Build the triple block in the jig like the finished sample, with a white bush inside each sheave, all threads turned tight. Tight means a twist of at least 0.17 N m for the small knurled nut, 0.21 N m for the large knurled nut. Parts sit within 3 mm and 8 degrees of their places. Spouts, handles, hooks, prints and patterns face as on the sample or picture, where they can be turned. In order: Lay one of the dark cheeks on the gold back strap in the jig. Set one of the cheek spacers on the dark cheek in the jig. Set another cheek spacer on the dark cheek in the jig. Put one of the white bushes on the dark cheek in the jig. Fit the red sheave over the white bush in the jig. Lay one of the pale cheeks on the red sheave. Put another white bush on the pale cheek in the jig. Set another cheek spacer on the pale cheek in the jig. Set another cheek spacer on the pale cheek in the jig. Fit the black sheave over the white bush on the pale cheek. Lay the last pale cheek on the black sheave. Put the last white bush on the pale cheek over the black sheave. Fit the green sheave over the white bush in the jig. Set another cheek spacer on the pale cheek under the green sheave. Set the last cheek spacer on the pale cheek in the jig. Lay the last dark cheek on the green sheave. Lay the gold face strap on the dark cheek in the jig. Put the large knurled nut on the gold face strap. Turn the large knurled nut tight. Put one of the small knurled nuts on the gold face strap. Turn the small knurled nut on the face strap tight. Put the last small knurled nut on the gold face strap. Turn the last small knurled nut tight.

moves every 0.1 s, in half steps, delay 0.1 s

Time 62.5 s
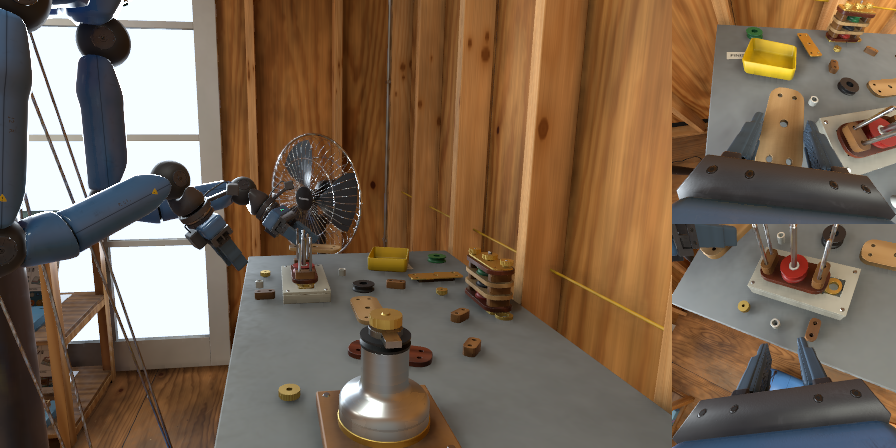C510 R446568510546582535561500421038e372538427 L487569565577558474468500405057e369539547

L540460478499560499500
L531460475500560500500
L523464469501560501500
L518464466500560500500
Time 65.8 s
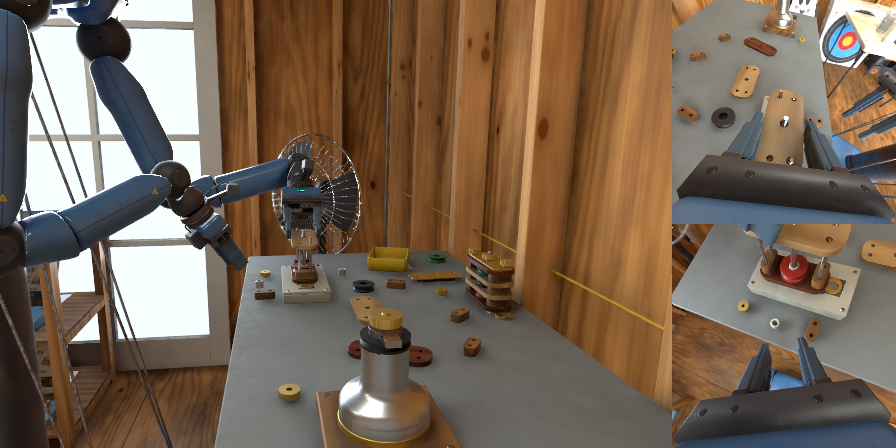C510 R446569510546582535561500421038e372538427 L481556526510557419401500488057e398534554

L501548501
L499546501
L499538501
L501526501
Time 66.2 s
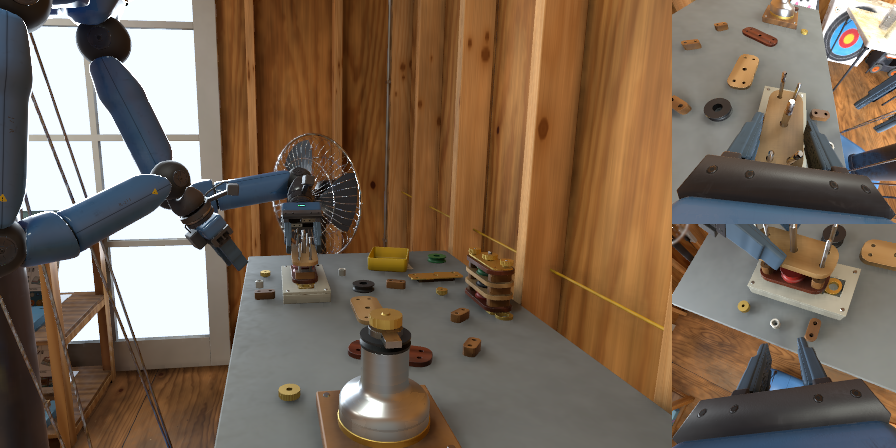C510 R446568510546582535561500421038e372538427 L481566526510557419401500488057e397534554

L501514501
hold
L500502500503498500500
hold
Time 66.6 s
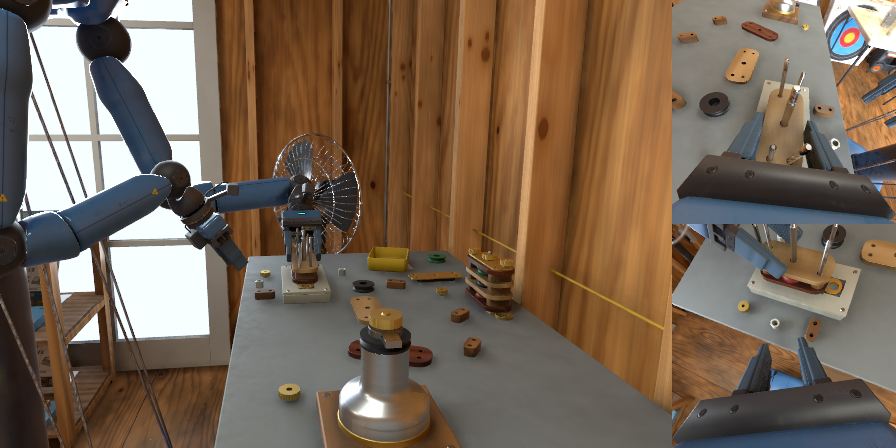C510 R446568510546582535561500421038e372538427 L481569526510557418401500488057e398534554

hold
L500502500500500500510
L500502500500500500509
hold
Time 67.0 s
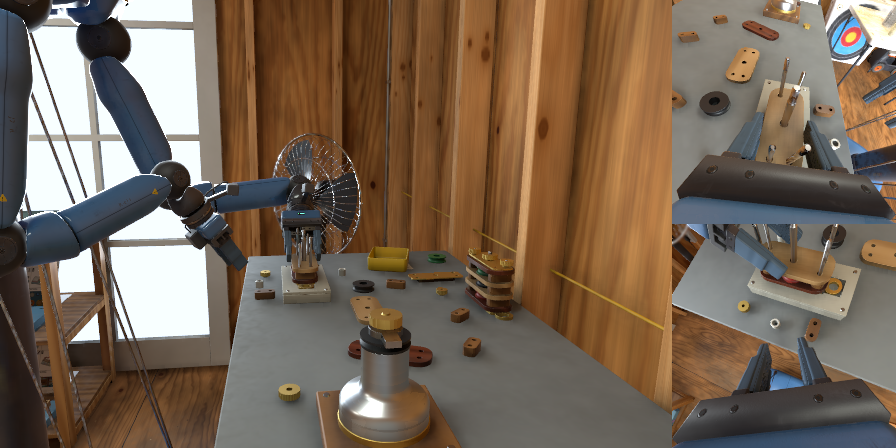C510 R446569510546582535561500421038e372538427 L481570526510557419401500487057e397534554

L500500500
hold
hold
hold
hold
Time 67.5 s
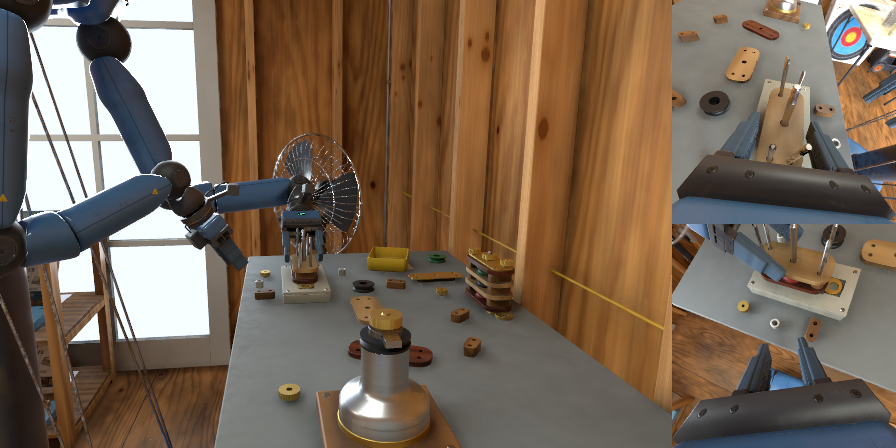C510 R446569510546582535561500421038e372538427 L481570526510557419401500487066e397534554

R505502506 L500490500
R513506515 L500478500
R525512528 L500460500
R534518539 L500444500
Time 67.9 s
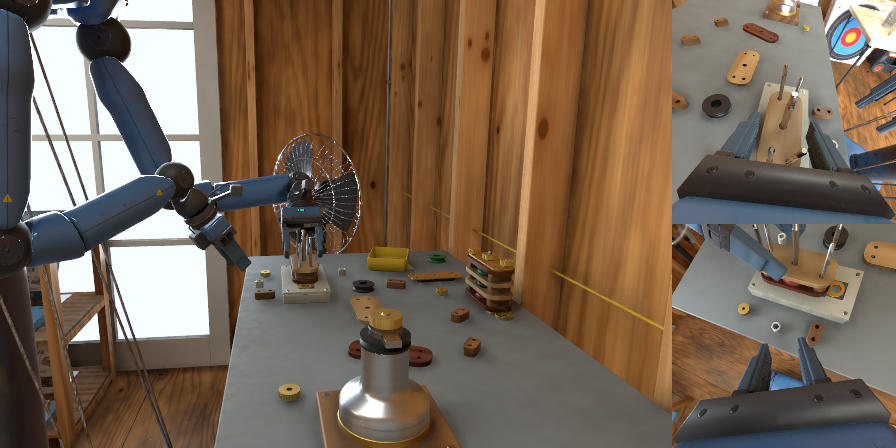C510 R448570512546582535561500421038e373538428 L481566526510558419401500487066e397534554

R538520543500502500500 L500422500
R537518542 L504408507500498500504
R527512530 L523428544503484500500
R516506518 L543458582505466503500
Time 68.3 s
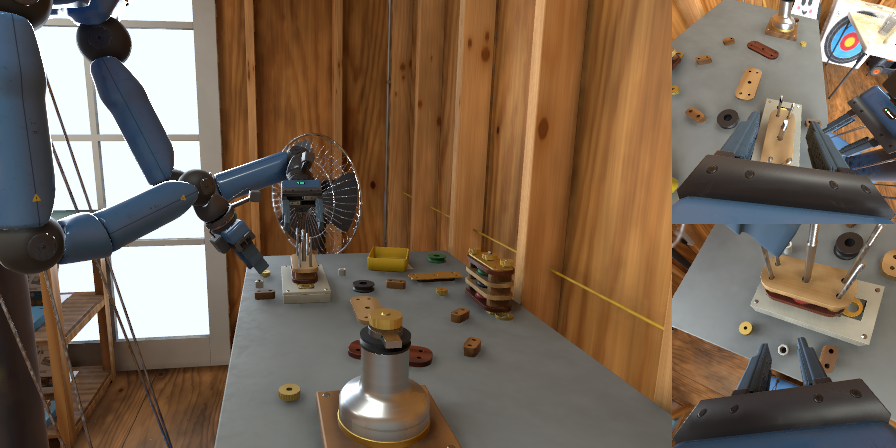C510 R456574521546582535560500420038e380539438 L482549528513558420401500485066e399533555

R505502509 L553486602507452505500
R500500503 L556508608507442505500
L556520605508436503500
L555522604510436505500
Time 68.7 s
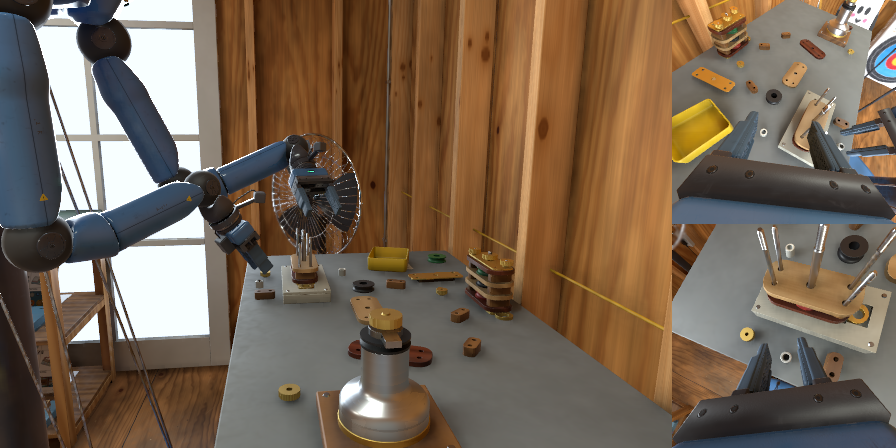C510 R458575523546582535560500420038e382539440 L494547551540563433414499448070e400532560

L552520601510442505500
L550520595508450503500
L540518582507460502500
L533514564506474500500
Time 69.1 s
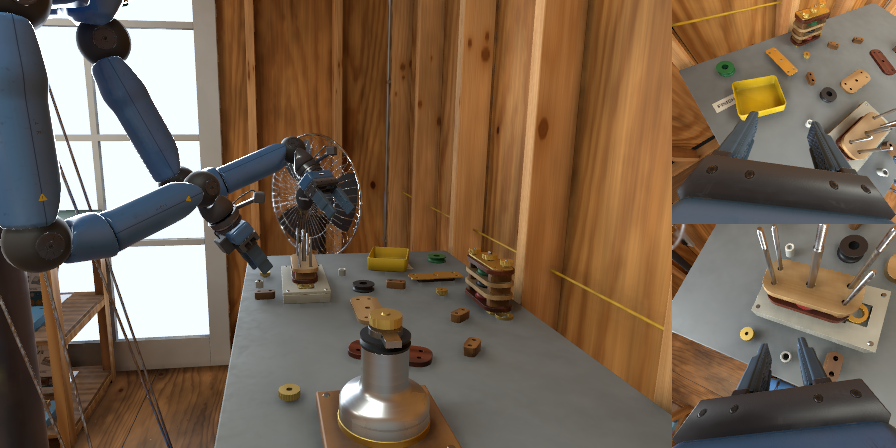C510 R457575523546582535560500420038e382539440 L505552572560568458442500418070e400532562

R500500500 L522510542504486502500
L511506525
L504502510
hold
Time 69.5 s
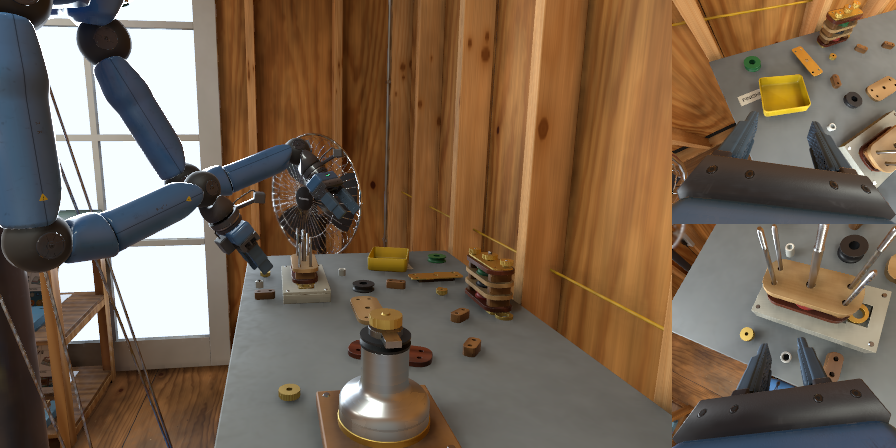C510 R458575523546582535560500420038e382539440 L509553581563569465450501413070e403530565

hold
hold
R497506500
R497516500
R497528500
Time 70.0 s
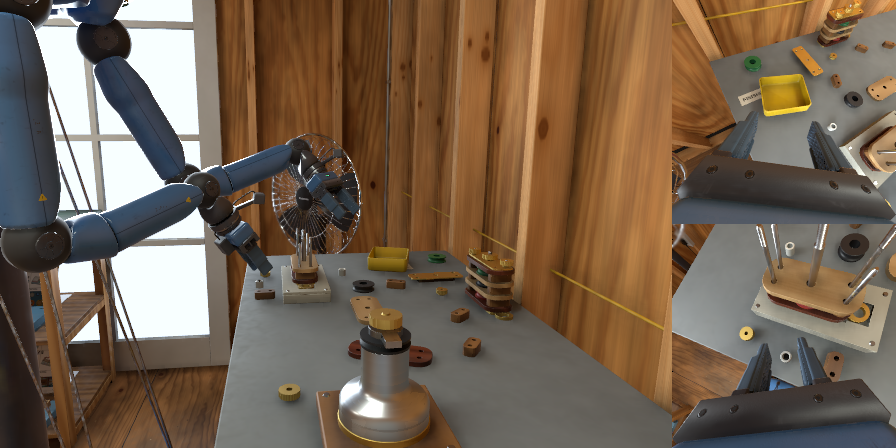C510 R457576523546582535561500420038e382539440 L509554581563569465450502413070e403530565

R497536500
R499532499
R500520500
R500508500
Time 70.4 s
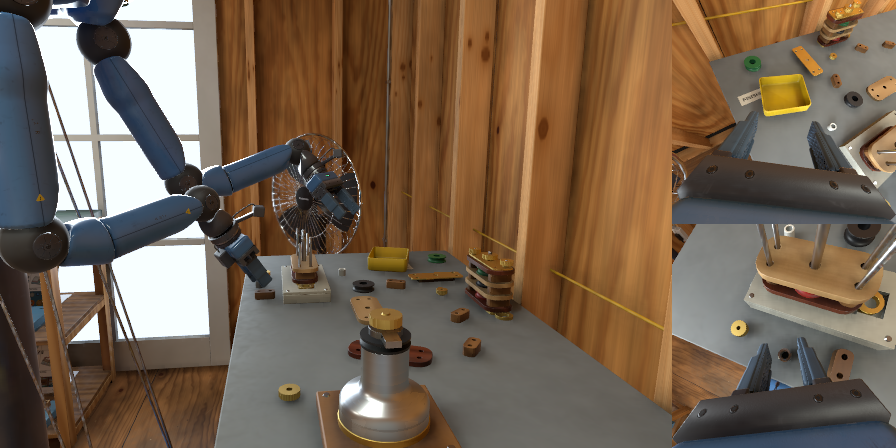C510 R457583523546582535560500420038e381539439 L509554581563569465450502414070e403530565

R500502500
hold
R500498500501500501471
hold
R500500500
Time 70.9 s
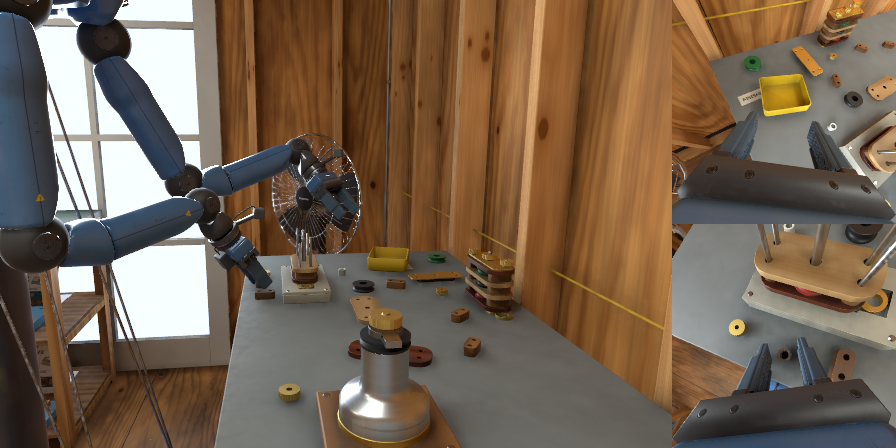C510 R457583523546582535560500420038e381539439 L509554581563569465450502414070e403530565

hold
hold
hold
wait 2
R500490500
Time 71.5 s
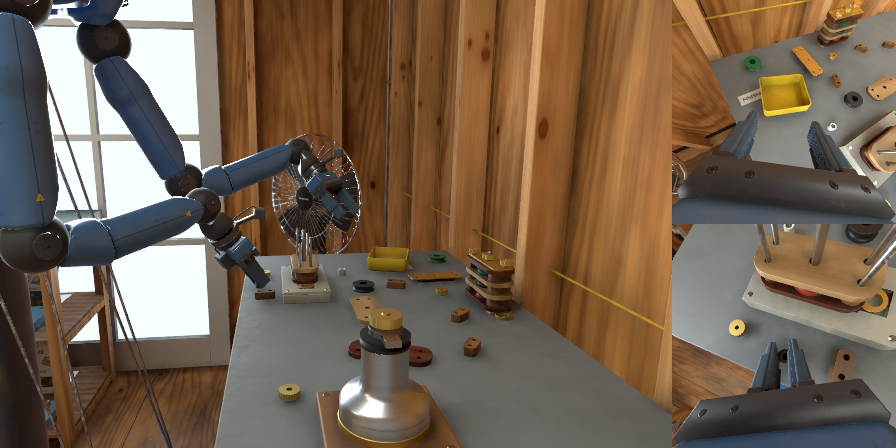C510 R457583523545582535560501420016e381539439 L509554581563569465450502414070e403530565

R500478500
R506462500500504500500
R516448500500508500500
R533430501499514501500
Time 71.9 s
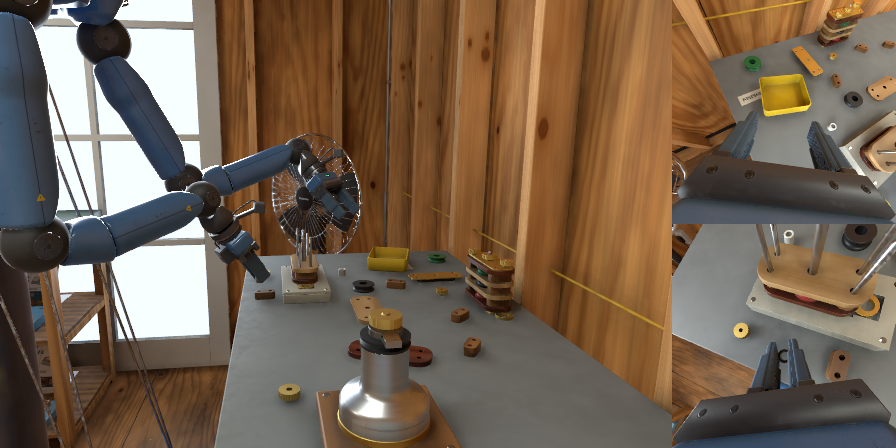C510 R458579523546582535560501420016e382539440 L509554581563569465450502414070e403530565

R545418500497522500500
R554414500499526499500
R554418500500524500500
R547430499500518500500
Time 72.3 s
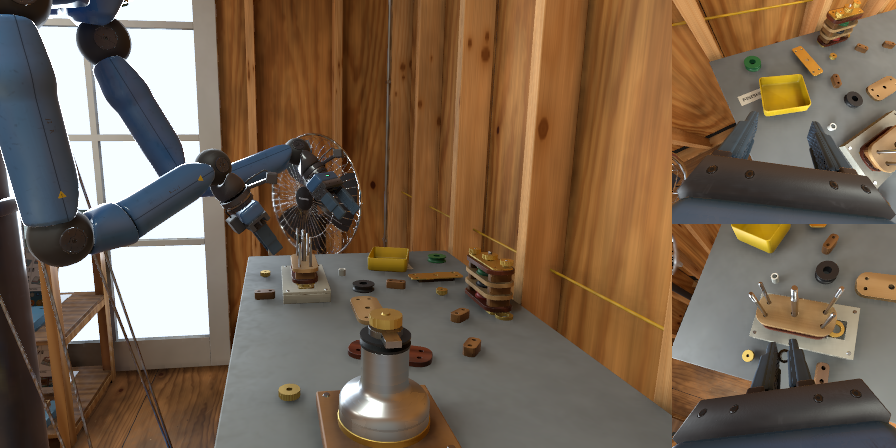C510 R467562523550582527547500412016e389539448 L509554581563569465450502414070e403530565

R537448499500512500500
R524466500500506500500
R514478501
R506488500
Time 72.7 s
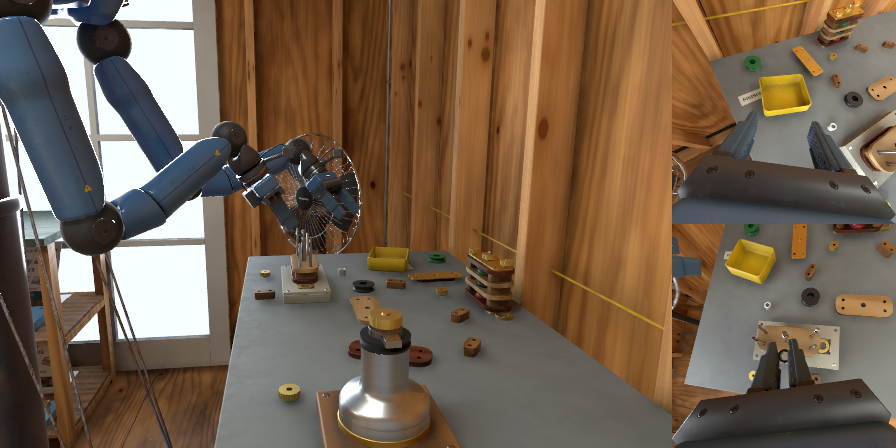C510 R476549523553582522538500407016e397536457 L509554581563569465450502414070e403530565

hold
hold
hold
hold
R507500502
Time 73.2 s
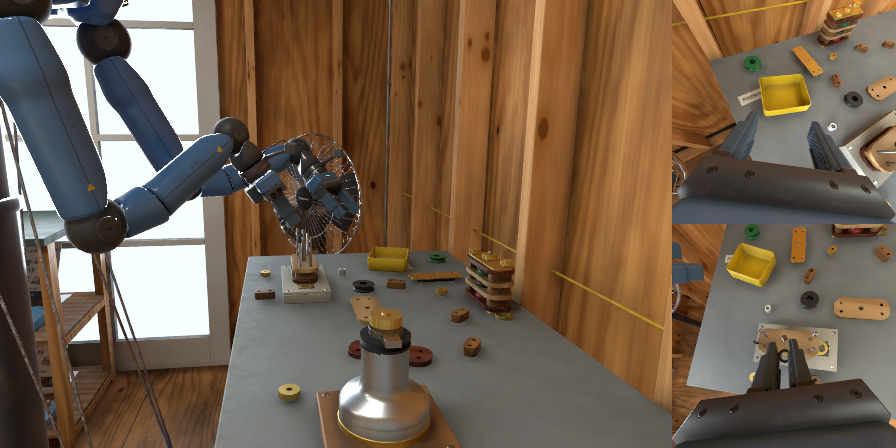C510 R476548523553582522538500408016e397536457 L509554581563569465450502414070e403530565

R515502505
R526502509
R532504512
R525510510
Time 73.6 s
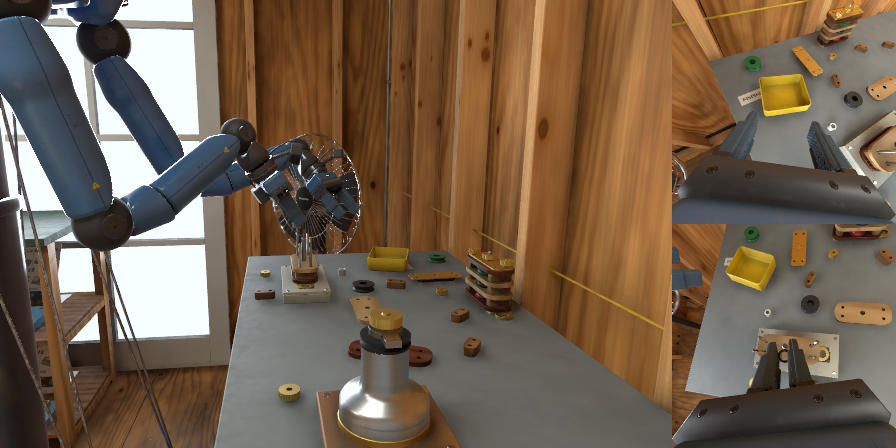C510 R480549524553582522538500408016e399535459 L509553581563569465450502414070e403530565

R512514505
R504516502
R500518500
R499518499
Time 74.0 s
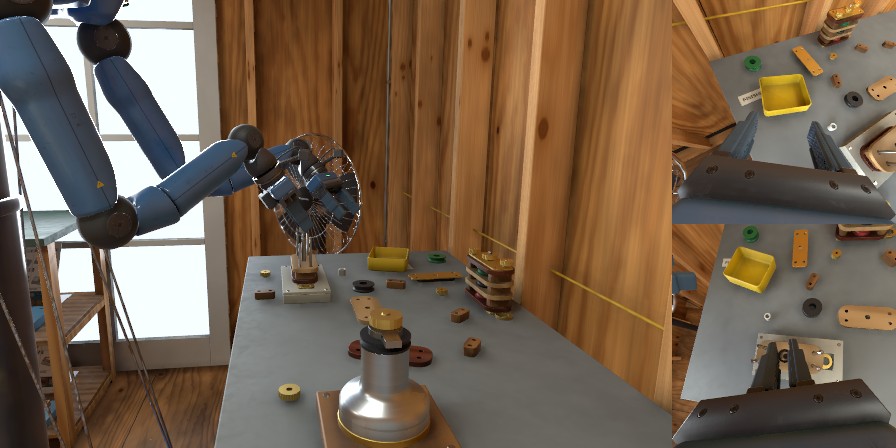C510 R483553525553582522538500408016e401535459 L509554581563569465450502414070e403530565

R500518500
R500520500
R500522500
R499530499
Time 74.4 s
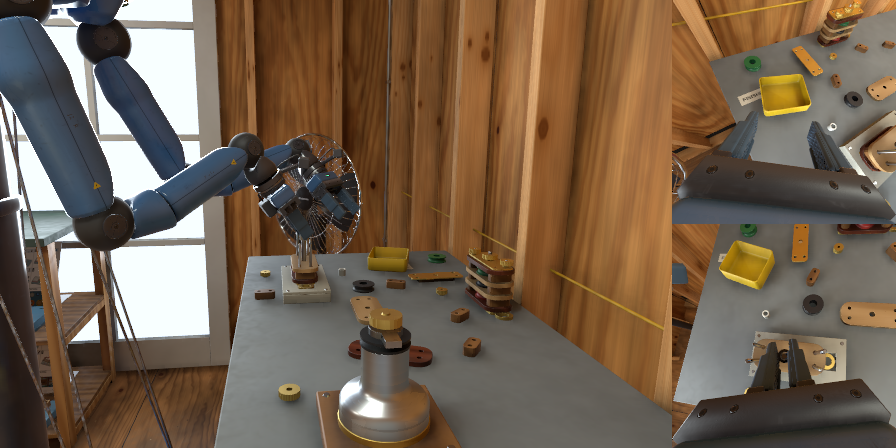C510 R483557525553582522538500408016e400535458 L509554581563569465450502414070e403530565

R499540499
R500542500
R500538500
R500528500
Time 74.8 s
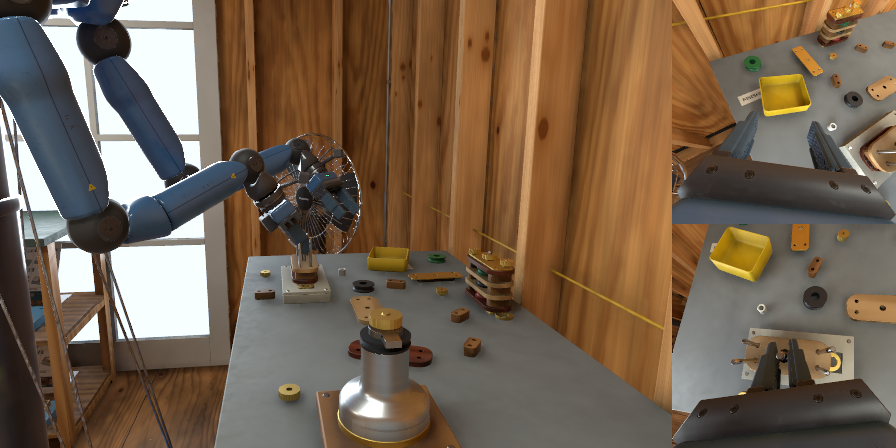C510 R483565525553582522538500408016e398536457 L509554581563569465450502414070e403530565

R500516500
R499508499
hold
hold
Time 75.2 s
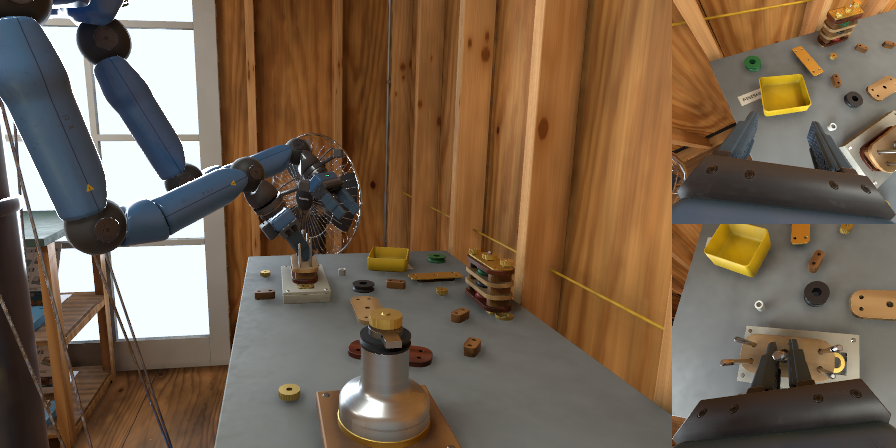C510 R483568525553582522538500408016e398536456 L509554581563569465450502414070e403530565

hold
R500500500500502500510
hold
hold
hold
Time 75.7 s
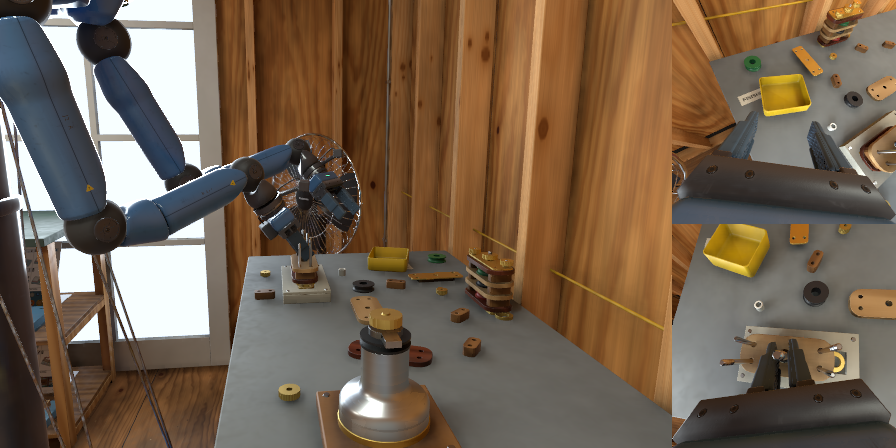C510 R483568525553582522537500407018e398536456 L509554581563569465450502414070e403530565

hold
hold
R500492500
R500480500
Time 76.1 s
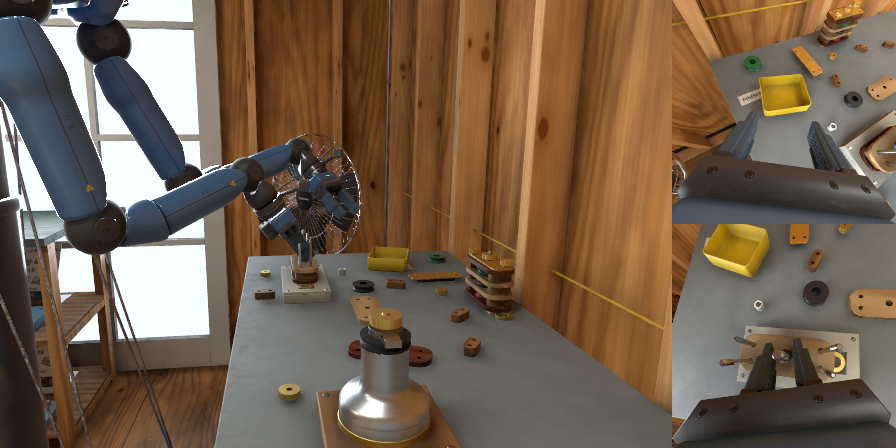C510 R483568525553582522537500407026e398536456 L509554581563569465450502414070e403530565

R500464500
R500450500
R500430500
R495420494
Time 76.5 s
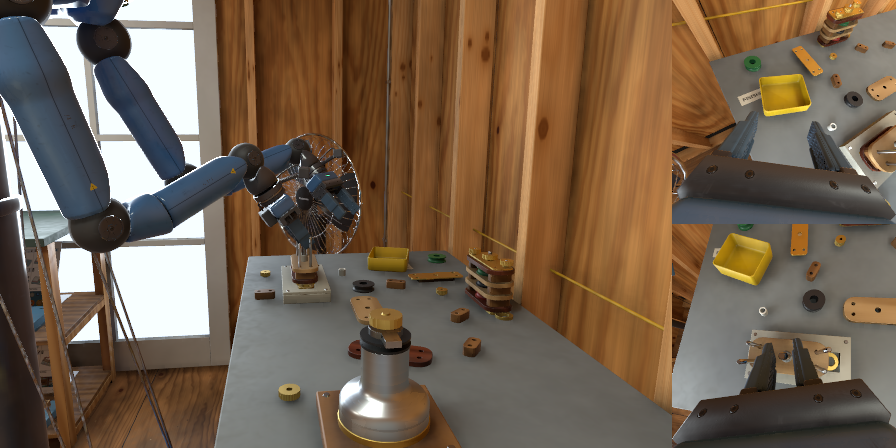C510 R483559525553582522537500407026e399536457 L509554581563569465450502414070e403530565

R471450470498506504500
R445492444495512510500
R433534431495516512500
R435562429495520515500
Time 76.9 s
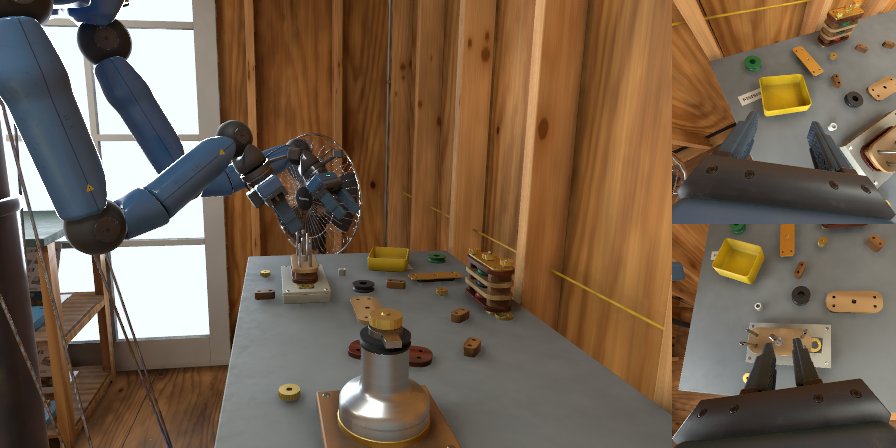C510 R475552517551585517532500405026e397536456 L509554581563569465450501414070e403530565

R445574441495520515500
R460576458496516511500
R476568473497512508500
R487556485498508507516 L501500501
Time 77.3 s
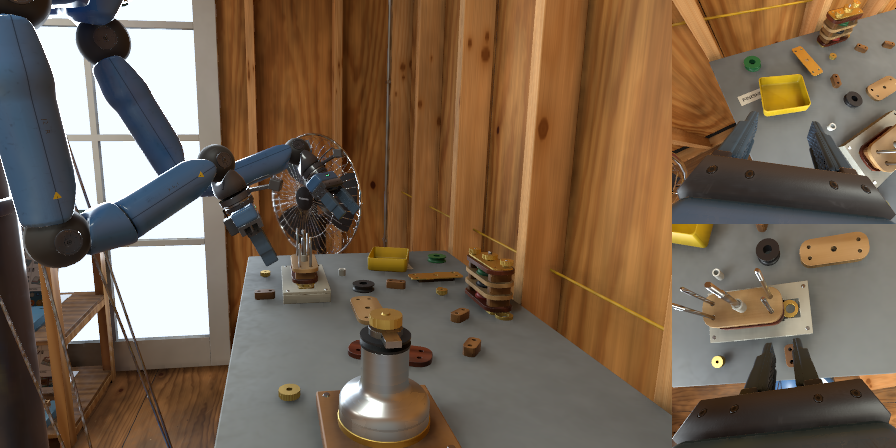C510 R464568505544590508519500402026e387539445 L509553580563569465450502414070e403530565

R493538493
R497524497
hold
R499502501
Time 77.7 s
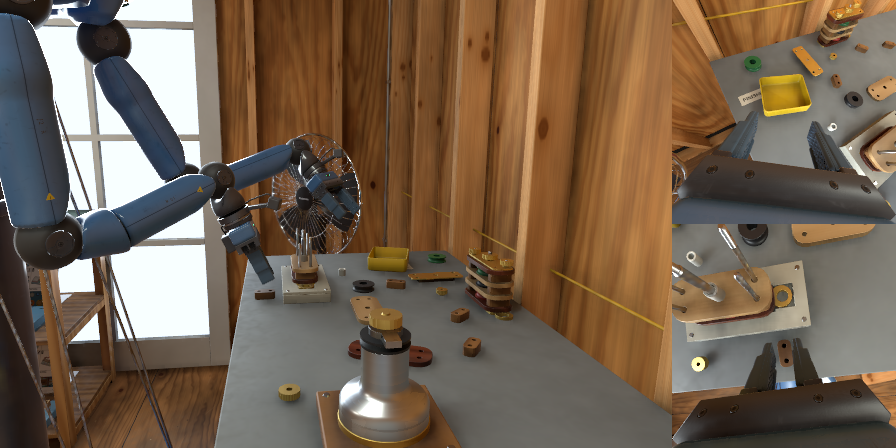C510 R463575504542591507516500401037e385539443 L509553581563569465450502414070e403530565

hold
L500500500
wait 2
R499506499
R497514500
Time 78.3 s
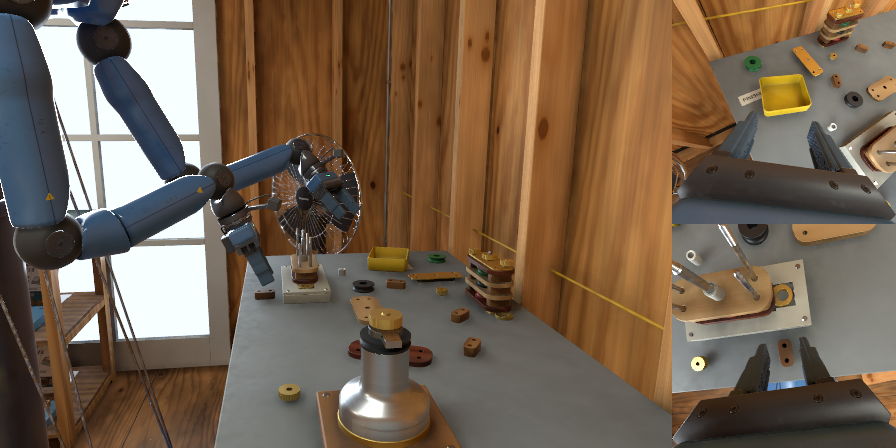C510 R463576504542591507516500401042e385539443 L509554581563569465450502414070e403530565

R497526500
R497536500
R497532500
R499520499
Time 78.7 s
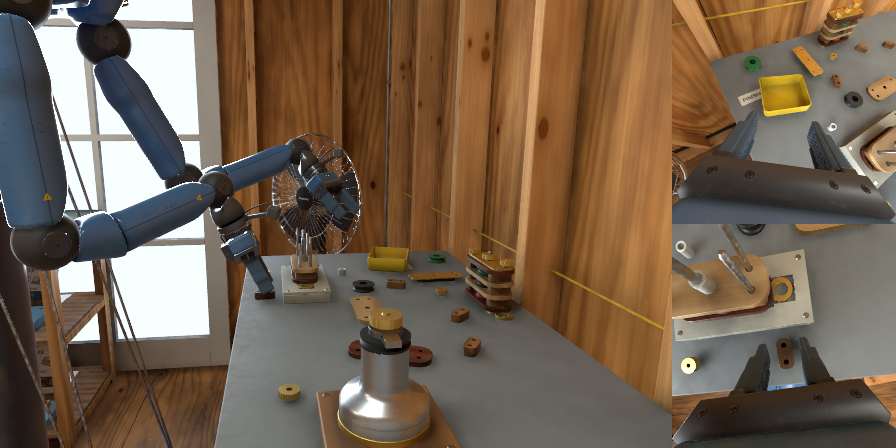C510 R463581504542591507516500401042e384539442 L509554581563569465450502414070e403530565

R500508500
R500502500
hold
R500500500500500500469
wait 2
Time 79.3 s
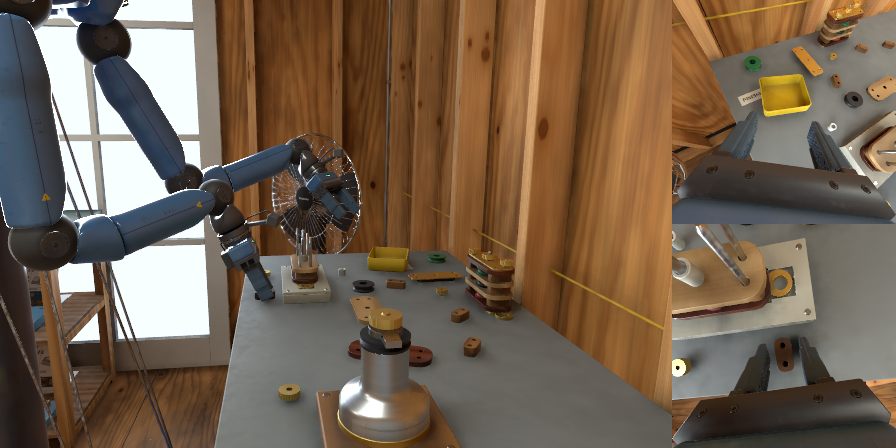C510 R462584504542591507516500401042e384539442 L509554581563569465450502414070e403530565

hold
hold
hold
hold
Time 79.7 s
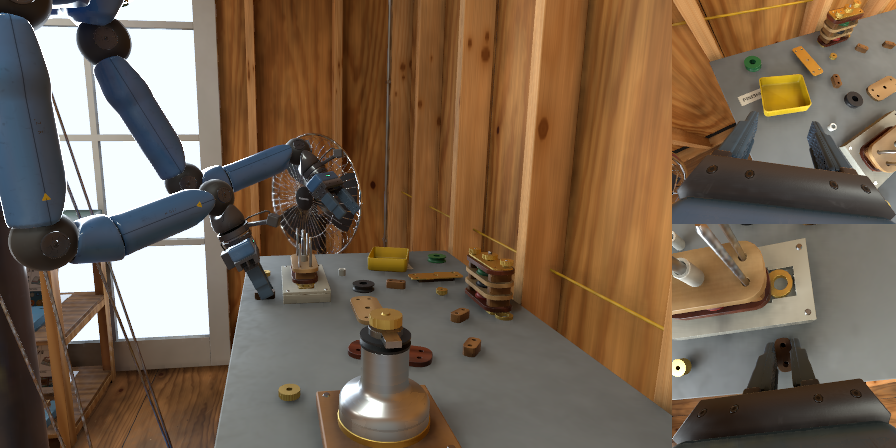C510 R463584504542591507516500401022e384539442 L509554581563569465450502414070e403530565

hold
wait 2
R500490500
R500478500
R501462501
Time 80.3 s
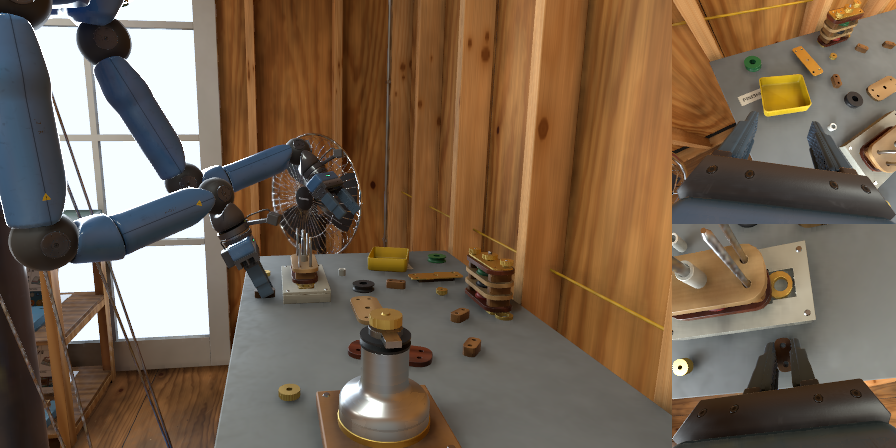C510 R463582504542591507516500401021e384539442 L509554581563569465450502414070e403530565

R501446504
R503428516500502500500
R509416532500504500500
R517414555499504501500
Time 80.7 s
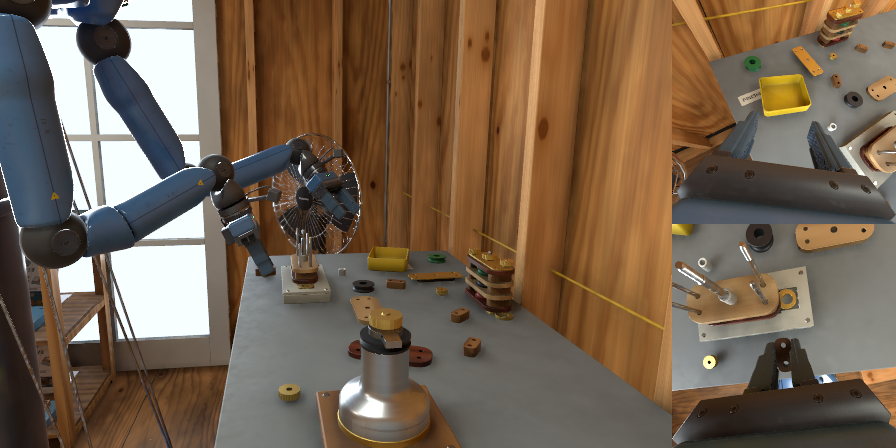C510 R464566508542590507515500401021e389539447 L509553580563569465450502414070e403530565

R522420576499504501500
R524438588500504500500
R525458585
R521472572500502500500
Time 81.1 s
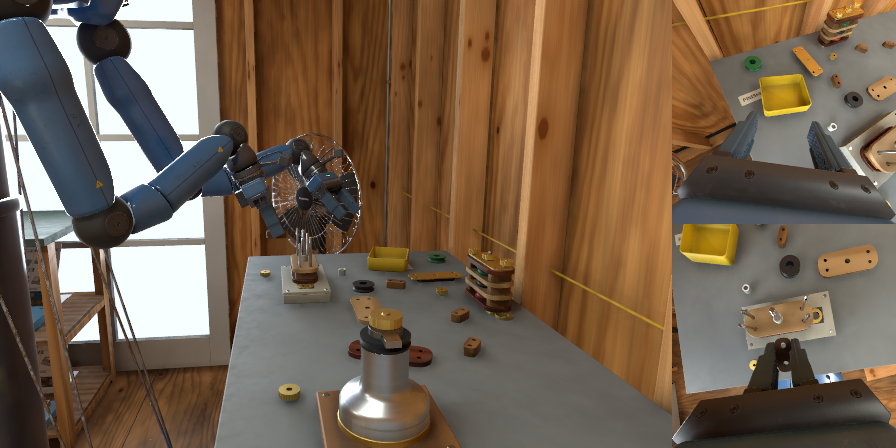C510 R468553524542591505512500401021e398535461 L509554581563569465450502413070e403530565

R515480556
R509486537
R506492522
R504496510
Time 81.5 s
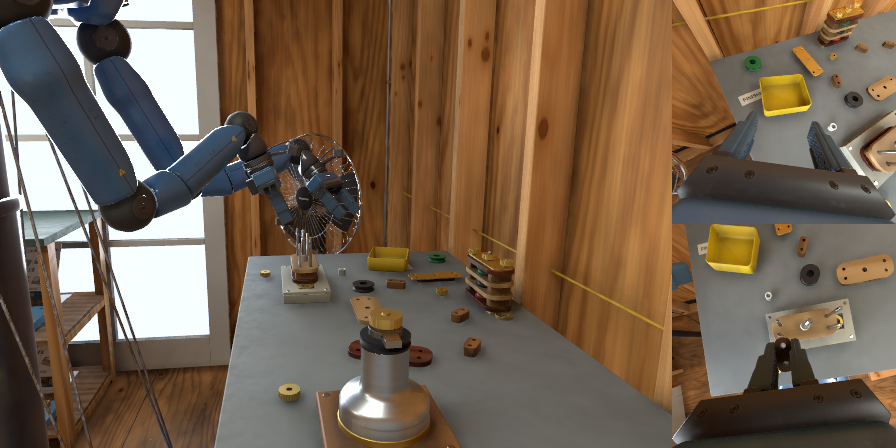C510 R471550535542591504512499401021e405530472 L509554581563569465450502414070e403530565

hold
hold
hold
R506500500
R514500501
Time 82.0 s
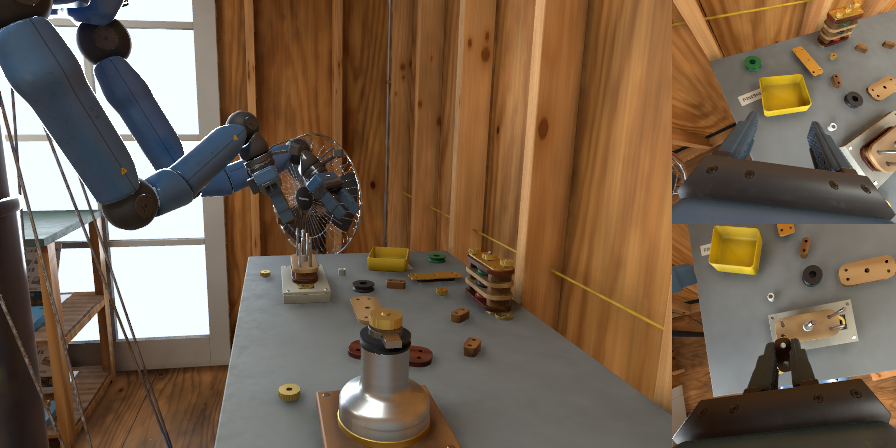C510 R472549536542591505512499401021e405529473 L509554581563569465450502414070e403530565

R528502502
R538504504
R535508506
R527514503
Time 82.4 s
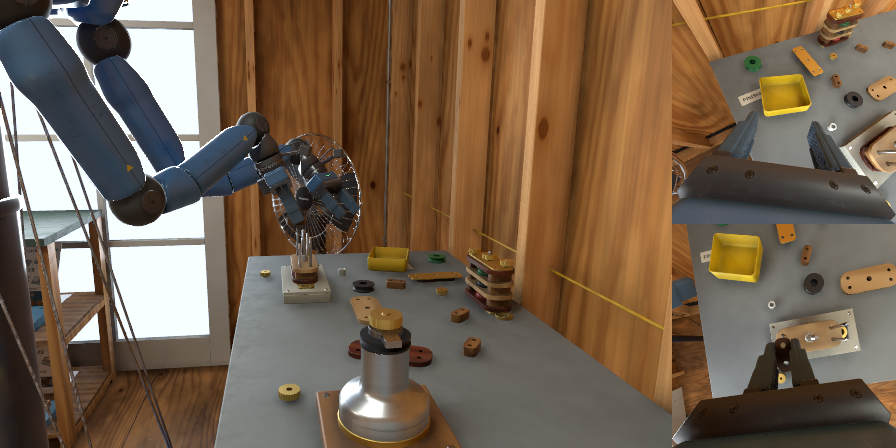C510 R479551537542591504512499401021e409527475 L509554581563569465450502414070e403530565

R513516502
R503516500
R499518499
R499518499
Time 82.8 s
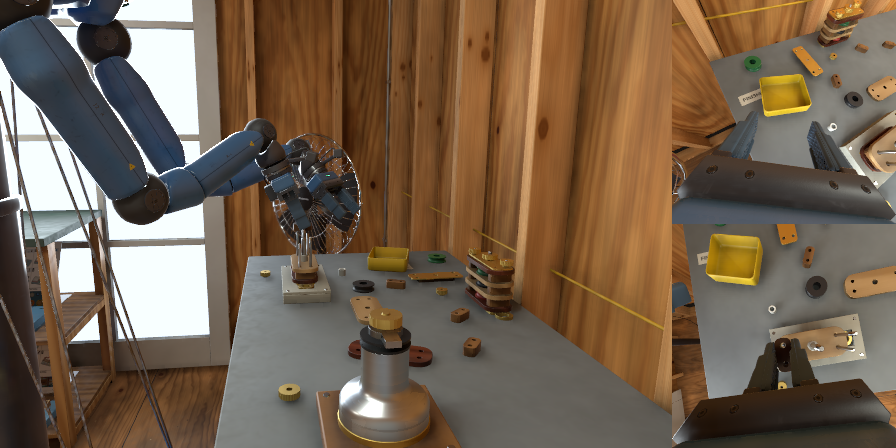C510 R481554537542591504512499401021e410527475 L509554581563569465450502414070e403530565

R500520500
R500522500
R500532500
R499540499
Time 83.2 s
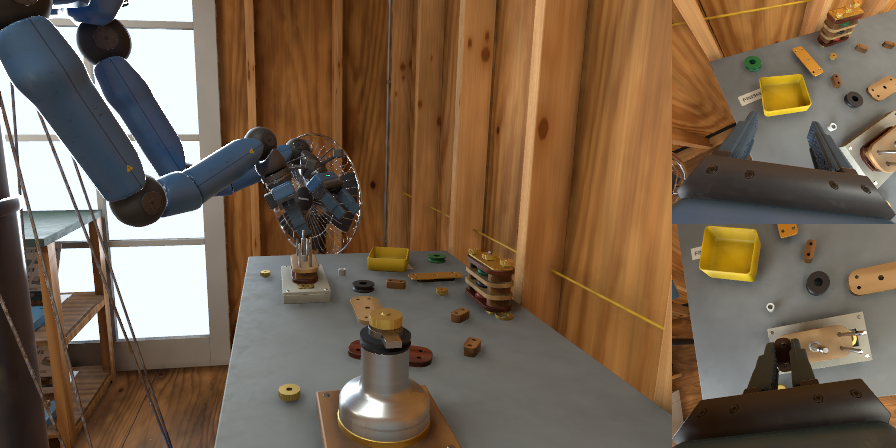C510 R481559537542591505512499401021e409528474 L509554581563569465450502414070e403530565

R499540499
R500536500
R500526500
R499516501
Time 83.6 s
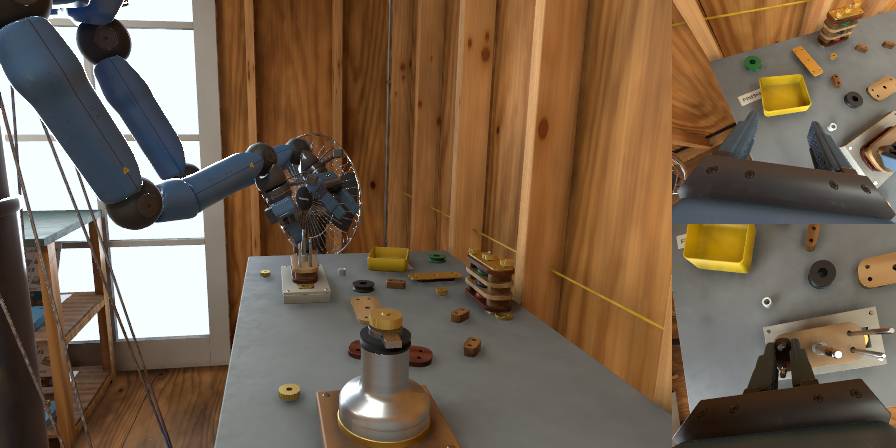C510 R481568537542591505512499401021e408529472 L509554581563569465450502414070e403530565

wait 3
R500500500500500500510
R500500500500500500509
hold
hold
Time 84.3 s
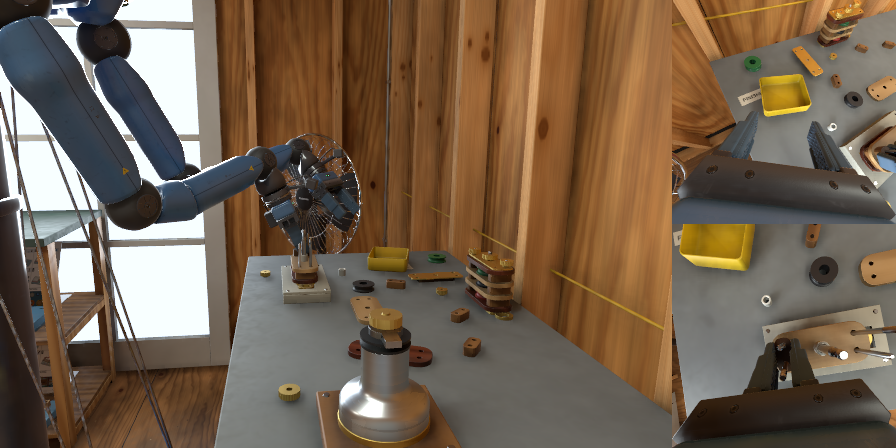C510 R481569537542591505512499401021e407529472 L509554581563569465450502414070e403530565

hold
hold
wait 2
R499490499
R499480499
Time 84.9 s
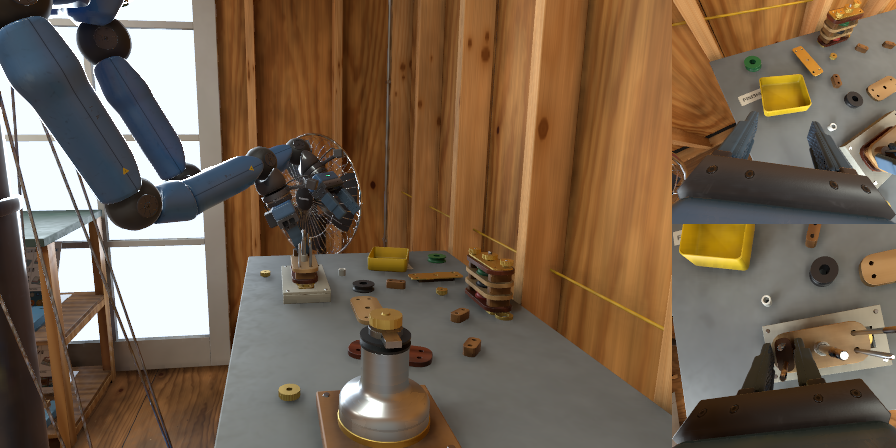C510 R481569537542591505512499401030e407529472 L509554581563569465450502414070e403530565

R500466500
R500452500
R500436500
R500426500500500500534
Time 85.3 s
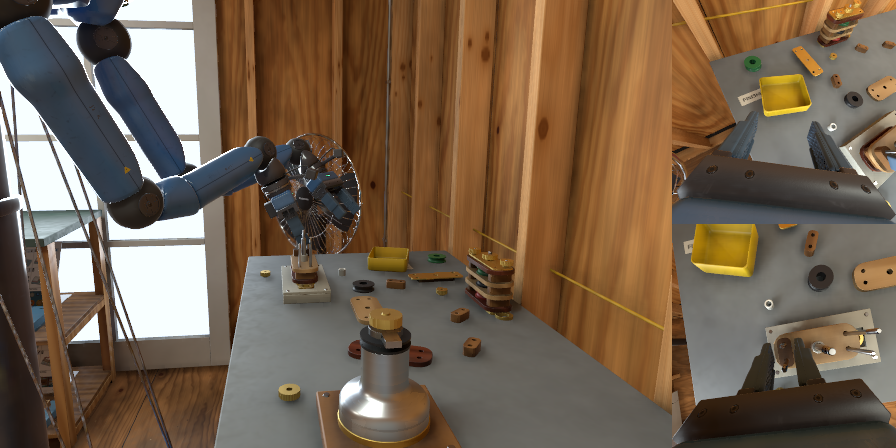C510 R481560537542591505512500401030e409528474 L509554581563569465450502414070e403530565

R500430500
R501444499
R501460499
R500476500
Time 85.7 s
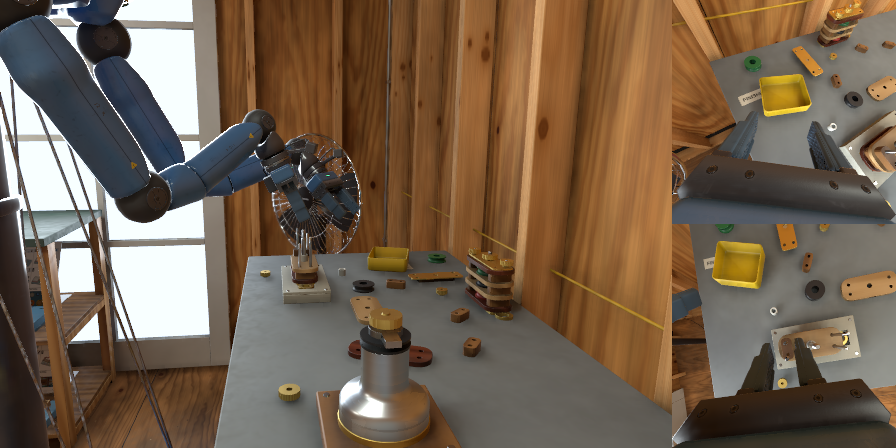C510 R481547537542591505512500401038e411526476 L509554581563569465450502414070e403530565

hold
hold
hold
R500498500 B501499500
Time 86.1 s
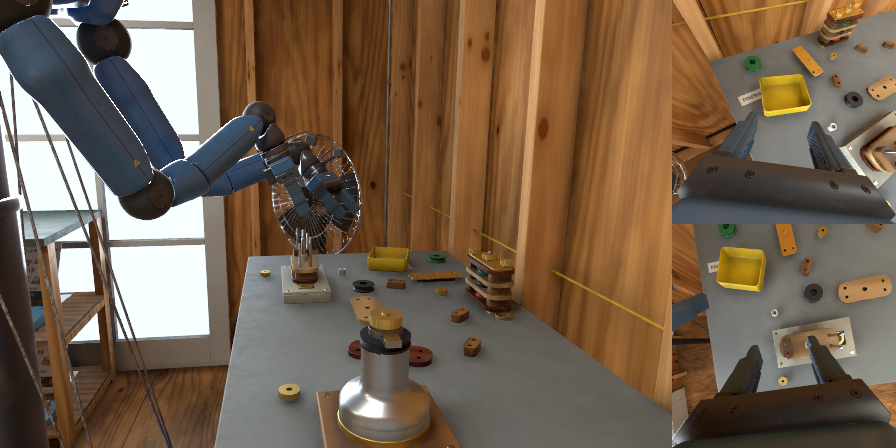C510 R481544537542591505512500401064e412526477 L509554581563569465450502414070e403530565

B505497500
B512495500
B519493500
R506504498 B525491500
